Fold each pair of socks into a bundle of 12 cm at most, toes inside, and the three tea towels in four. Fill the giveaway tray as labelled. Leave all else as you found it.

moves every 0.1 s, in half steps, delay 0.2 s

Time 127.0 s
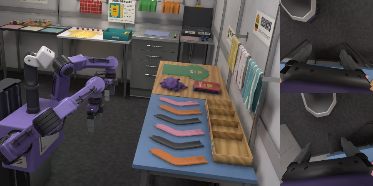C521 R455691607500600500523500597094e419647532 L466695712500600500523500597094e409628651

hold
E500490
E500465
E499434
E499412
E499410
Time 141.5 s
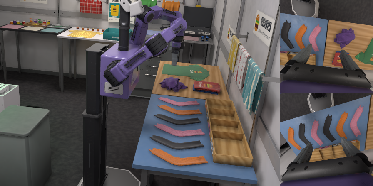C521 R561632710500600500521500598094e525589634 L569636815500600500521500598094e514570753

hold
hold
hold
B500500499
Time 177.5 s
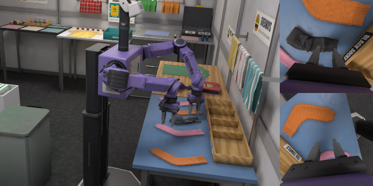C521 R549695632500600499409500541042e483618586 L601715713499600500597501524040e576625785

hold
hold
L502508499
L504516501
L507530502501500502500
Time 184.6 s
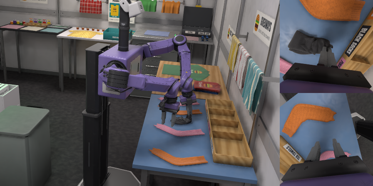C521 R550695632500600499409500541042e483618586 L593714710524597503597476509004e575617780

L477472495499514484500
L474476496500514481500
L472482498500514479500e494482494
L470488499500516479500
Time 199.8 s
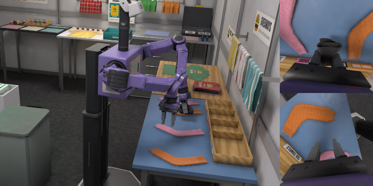C521 R549695632500600499409500541042e483618586 L588710710525597494522500598033e574619788

L573480519500494500500
L574484517
L574490515500496500500
L576494514500496500500
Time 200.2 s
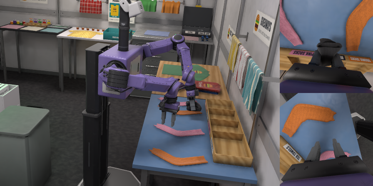C521 R549695632500600499409500541042e483618586 L600706714525597495519500598033e573620792

L576498514e505516496
L578500513499496498500e506520494
L577502512e507518489
L576502510e508518485
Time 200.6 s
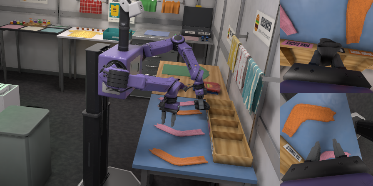C521 R549695632500600499409501541042e483618586 L613705716525597496517500599033e574621792

L574502510500498500500e509518481
L576502510e509518476
L578504507500496500500e510524472
L576506503
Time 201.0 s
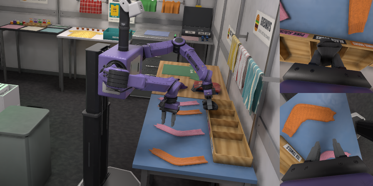C521 R549695632500600499409501541042e483618586 L627705718525597496515500599033e575624790

L570520501
L563534499499498498500
L548552500
L535562499
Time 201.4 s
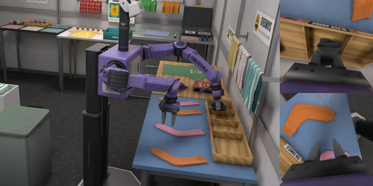C521 R549695632500600499409501541042e483618586 L641707720525597497514500599033e577629784

L518566498
L508560500e503536484
L502548499e501530489
L500534500e502526493
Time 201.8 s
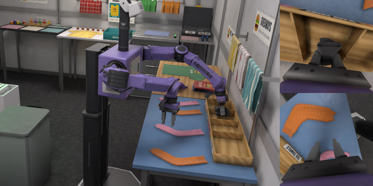C521 R549695632500600499409501541042e483618586 L648717720525597497513500599033e578636777

L500518500
L500510500
L500502500
hold
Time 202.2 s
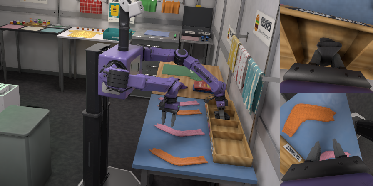C521 R549695632500600499409500541042e483618586 L648724720525597497513500599033e578641776

hold
L500504500502500499503
L499506498501500497517
hold
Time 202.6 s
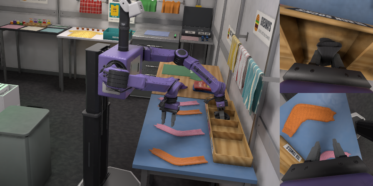C521 R549695632500600499409500541042e483618586 L648724720526597497513500599036e578641776

L497502499500500500515
hold
L500500500500500500515
hold
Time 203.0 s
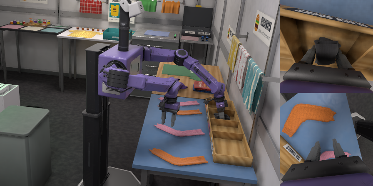C521 R549695632500600499409500541042e483618586 L648725719526596497513499599065e578641775

L500500500500500500510
L500498500
L500492500
L500486500
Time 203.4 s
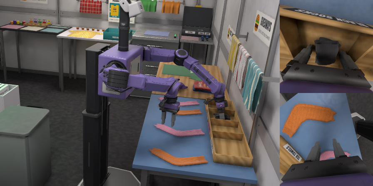C521 R549695632500600499409500541042e483618586 L648725719526597497513499599090e578641775

L498478501
L498474501
L498468501
L496460501
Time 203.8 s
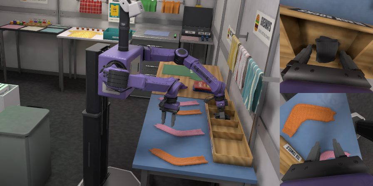C521 R549695632500600499409500541042e483618586 L648722719526596497513499599090e578639776

L494448502
L492442500
L490442501e495472523
L488446502
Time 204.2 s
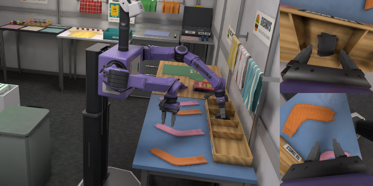C521 R549695632500600499409500541042e483618586 L647714719526596497513499599090e578633779

L486454502
L490462503
L490474503
hold
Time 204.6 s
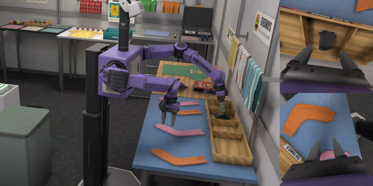C521 R549695632500600499409500541042e483618586 L645705720526596497513499599090e577629782

hold
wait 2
R502500506500502500500 L497498499501506502460
R504502513500504500500 L497498497501512502460
R508502525500508500500 L494498495503520503460
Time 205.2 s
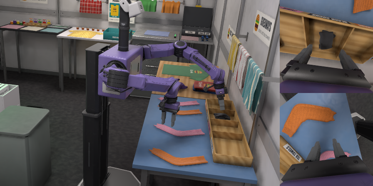C521 R549695632500600499409500541042e483618586 L644703720526597497513499599090e577628783

R510504531500510500500 L494500494503526503486
R513502536502510499500 L492500494504530505500
R513504536502510499500 L491500492504532505500
R513502536502512499500 L489498493506532506500e501510497
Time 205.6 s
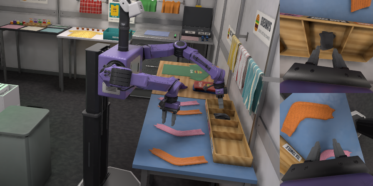C521 R551696636500600499410500544042e487616587 L644703719524597496523498597042e577628783

R511504534500512500500 L489498493506532505500e502512499
R513502536500512500500 L490498495506530505500
R513502536500510500500 L492500494504530505500
R513502536500510500500 L492500494504532507500
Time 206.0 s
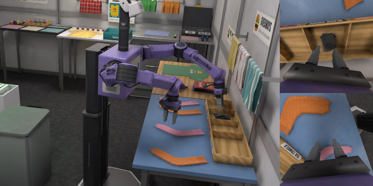C521 R553696642500600500414500550042e493613590 L642703718520598495542496591042e577630782

R511504536500510500500e533494517 L492500494504532507500
R511504536502512499500 L490498495506532505500
R511504536502512499500 L489498493506532505500
R513502534500510500500 L489498493506532505500
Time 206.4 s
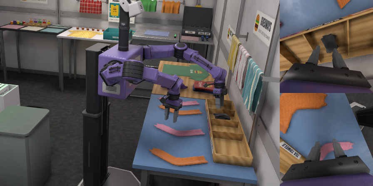C521 R555697649500600499418500557042e501611595 L640703717514599494561496579042e578631781

R513502536500510500500 L491498492504530505500
R513502536500510500500 L492498494504530505500
R513502536502512499500 L490498495504530505500
R511502536502512499500 L490500495506532506500e501512489
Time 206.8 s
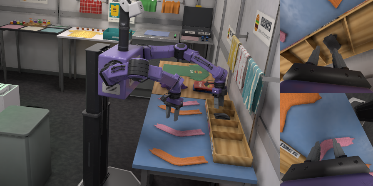C521 R558698656500600500422500562042e507608600 L639702715511599494576496565042e578632780

R511504536502512499500 L490500495506532506500
R511504534500510500500 L492498494506532505500
R513504534500510500500e529498525 L492498494506532505500
R513502536500510500500e529498525 L492498494504530505500
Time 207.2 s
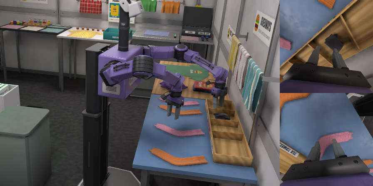C521 R560698662500600500427500568042e512607604 L637702714506600496587497549042e578633778

R513502536500510500500e527498525 L490500495504530505500
R512502532500510500500e524496524 L490498495504528505500
R509504529500510500500 L492498496506526505500
R507502523501508497500 L495498497503520503500
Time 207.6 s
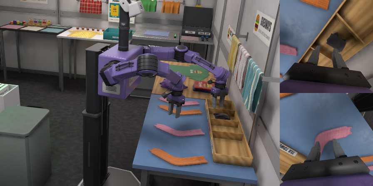C521 R562699669500600500431500572042e517606609 L635702713502600498595499531042e578634776

R505502517 L495500497503514501500
L497500499501508502500
R501498504500500500500
hold
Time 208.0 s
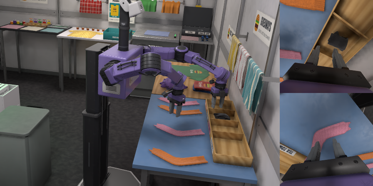C521 R563699672500600500434500575042e519606612 L635702713500600499598500520042e578634775

hold
R500500500
hold
Le499486496
Le496462489
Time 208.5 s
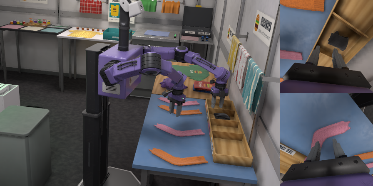C521 R563699673500600500434500575042e520606612 L634702713499600499598501519042e578634774

L500498500e495450483
Le493446477
Le490448474
Le489452470
